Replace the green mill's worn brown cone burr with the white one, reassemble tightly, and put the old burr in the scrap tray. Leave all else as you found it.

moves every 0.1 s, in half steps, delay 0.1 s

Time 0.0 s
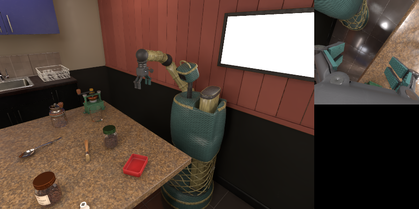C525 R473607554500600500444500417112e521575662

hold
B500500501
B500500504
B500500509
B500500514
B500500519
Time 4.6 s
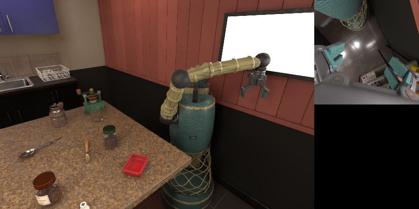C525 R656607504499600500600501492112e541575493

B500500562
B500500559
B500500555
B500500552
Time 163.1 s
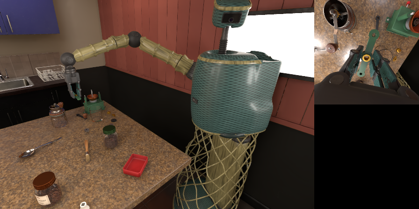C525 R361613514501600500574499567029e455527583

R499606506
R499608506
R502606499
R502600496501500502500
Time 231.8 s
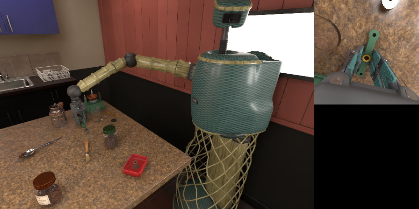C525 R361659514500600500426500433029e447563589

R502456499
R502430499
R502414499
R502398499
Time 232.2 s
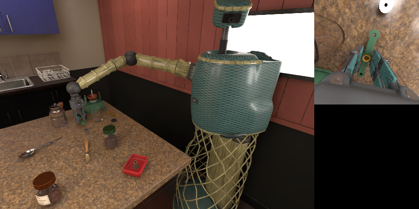C525 R361649514500600500426500433029e449556591

R502394499
R502392499
R500392500
R500392500
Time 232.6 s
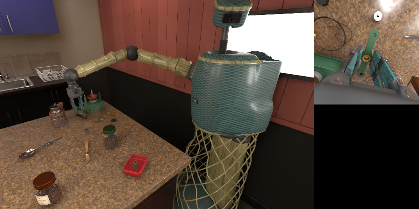C525 R361626514500600500426500433029e451546593

R502392499
R503392503
R503400516500502500500
R505442550500518500500
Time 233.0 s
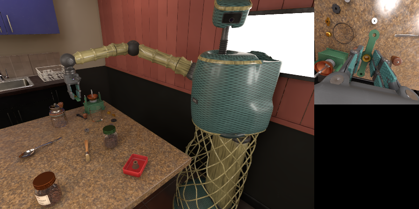C525 R361603515500600500426500433029e454537593

R508486586500536500500
R509514606499558498500
R509518609499576498500
R509518606502582499500
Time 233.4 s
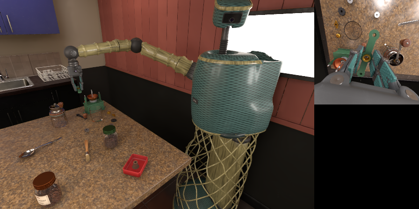C525 R363600533500600499408500461029e460537608

R511516599502582499500
R511516602502584499500
R509516603500584500500
R508520599500584500500
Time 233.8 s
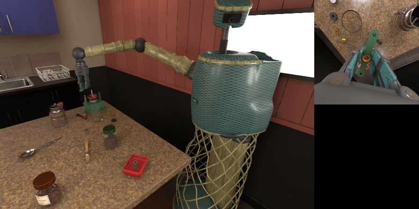C525 R364604556500600500402500522029e468538621

R508520586500582500500
R506528555502566499500
R506530526502548499500
R504520505502526499500
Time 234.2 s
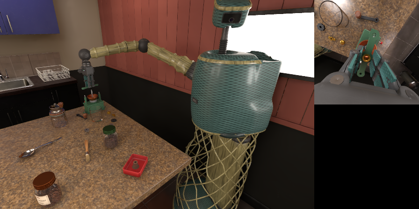C525 R365610572500600500428500569029e472540628

R502506499
hold
hold
R500508497
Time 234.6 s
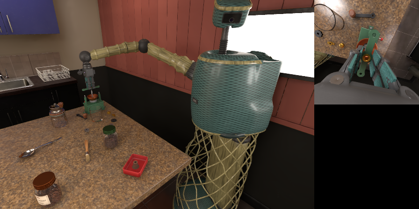C525 R366612573501600500433500574029e472540628

R500518497
R500522497
R502518499500500503500
R503510497
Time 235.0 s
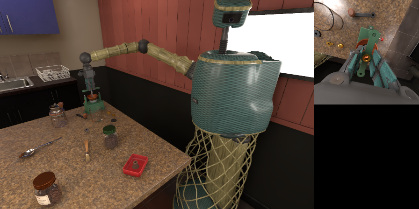C525 R365615572500600500433500574029e471541628

R503502500
hold
hold
R500516500
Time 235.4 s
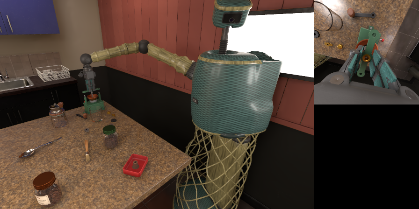C525 R365616572499600500433500574029e471542629

R502532499
R502536499
R500530500
R503526500
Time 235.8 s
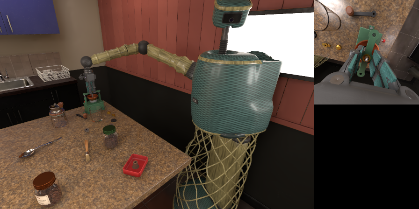C525 R365623572500600500433500574029e471544629

R501524502
R500514500
hold
hold
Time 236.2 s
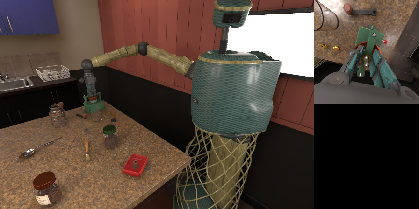C525 R365626572500600500433500574029e470545628

R500502500500500500513
hold
hold
R502498499
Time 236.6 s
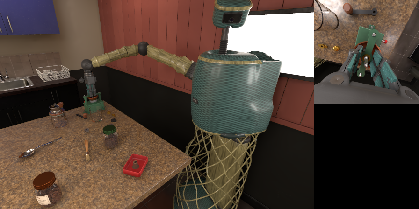C525 R365627572500600500433500574042e470545628

R503492497
R503474497
R502450499
R503424497
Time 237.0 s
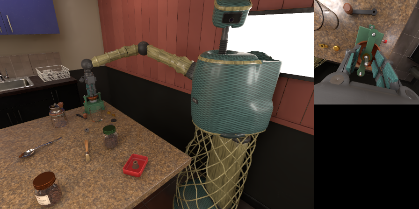C525 R365624572499600500433500574042e471543629

R508414488500498500504
R531440459500486500500
R556480429502474499500
R569506413502468499500
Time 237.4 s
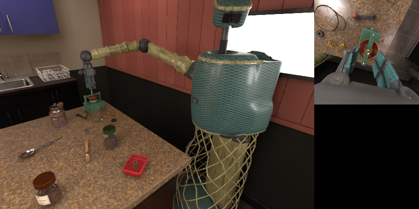C525 R370610567499600500428500569046e473538629

R569512410500468500500
R569514410499468498500
R572514411499466498500
R570514409499466498500e491500489
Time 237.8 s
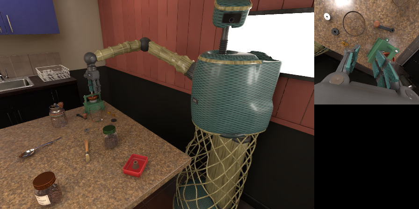C525 R385612548499600500413499550046e473536628

R570514409500468500500
R569516410500468500500
R569514410499468498500
R569516410499468498500
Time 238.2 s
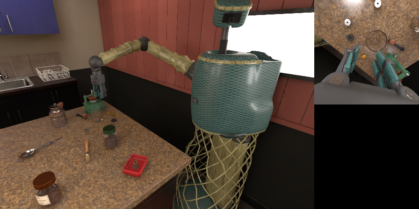C525 R400616530499600500404499528046e471535624

R567520414499466498500
R559532424499466498500
R551544436500468500500
R536554453500468500500
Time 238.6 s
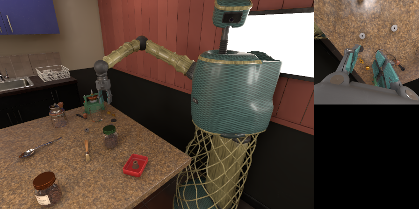C525 R413621513500600500400499503046e466534616

R524560470499468498500
R513564484499468498500
R506566492500468500500
R502566496500468500500e483538495
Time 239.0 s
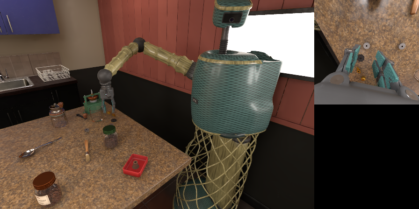C525 R418635507500600500402500479046e462539612

R502566499500468500500
R500558500498468501500
R500546500498470501500
R502524499500482500500
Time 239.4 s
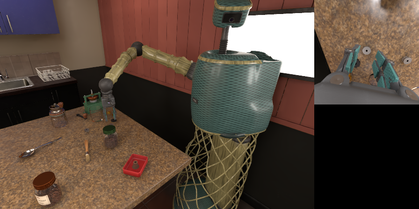C525 R418648507500600500410500456046e459546611

R502506499500494500500
hold
hold
R502516499
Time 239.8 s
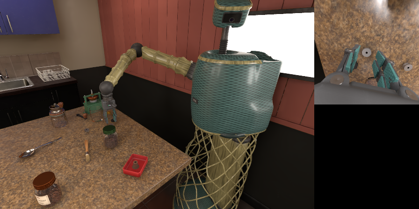C525 R418650506500600500413500452046e459546611

R502534499
R502540499
R499530498
R500518500
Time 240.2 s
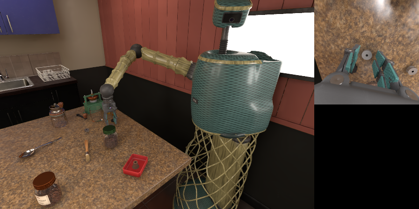C525 R418656506500600500412500452046e457549609

hold
hold
R502498499500500500460
R502498499500500500460
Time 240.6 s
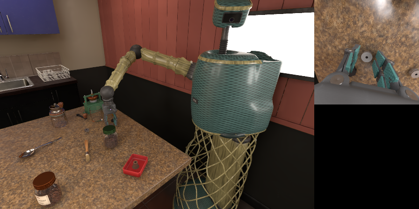C525 R418658506500600500412500452046e457550609

R502498499500500500460
R500500500500500500470
hold
hold
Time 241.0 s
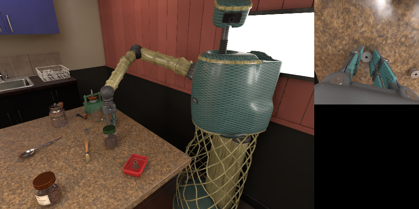C525 R418658506500600500412500452027e457550609

R502500499
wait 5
R500502500
hold
hold
R500480500
R500456500500498500500
R502428499500486500500
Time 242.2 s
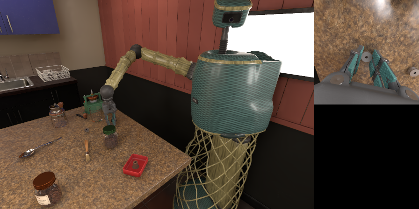C525 R418654507500600500413500451027e458548610

R503408497500474500500
R502396496500468500500
R500392500500468500500
R493394513502468499500
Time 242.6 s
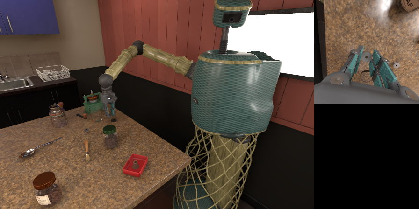C525 R418633507500600499425499434027e462540614

R483400530502468499500e525480531
R472420554500468500500
R461442573500468500500
R453464588500468500500
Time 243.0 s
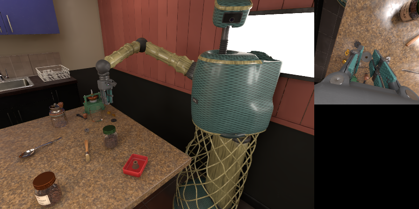C525 R412615517500600499443499418027e469538623

R449480593503468500500
R449488596503468500500
R449488596501468502500
R451488594501468502500
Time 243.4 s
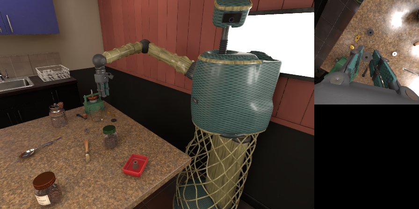C525 R401611538500600499465499406027e475542633

R451488594501468502500
R448488594501468502500
R448488594501468502500
R451488594501468502500
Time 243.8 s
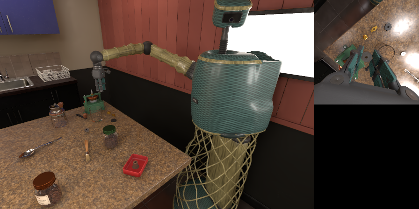C525 R389609558500600499488499401027e479546640

R451488594503468500500
R451488592503468500500e509516514
R455496581501468502500
R470520555501468502500
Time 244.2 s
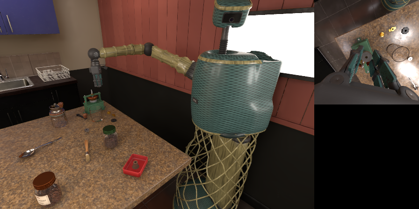C525 R379607578500600499512499401027e481549643

R484544528501470502500
R494552508501480502500
R499544498
R502524496
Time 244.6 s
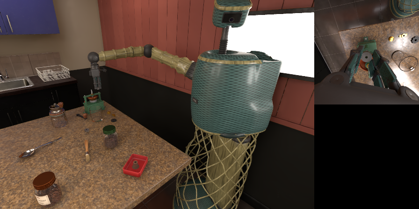C525 R376617582500600500527500404027e480552643

hold
hold
hold
hold
hold
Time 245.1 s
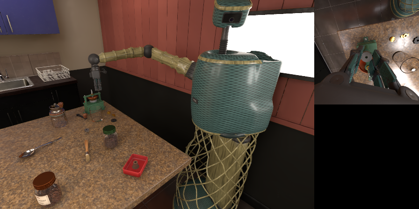C525 R377618582500600500527500404027e481553644

hold
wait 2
R502504496500490500500
R500512497500480500500
R500514497
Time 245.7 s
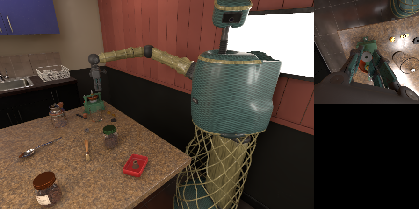C525 R377619582500600500532500405027e480553644

R502512499
R502510499
R502510499501506502500
R500508497500540500500
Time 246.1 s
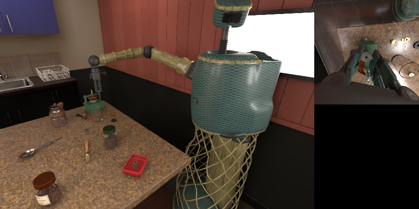C525 R377622582500600500535500406027e480554644

R500502497500580500500
R500502497500600500500
R499502498500602500500
R499502498500602500500
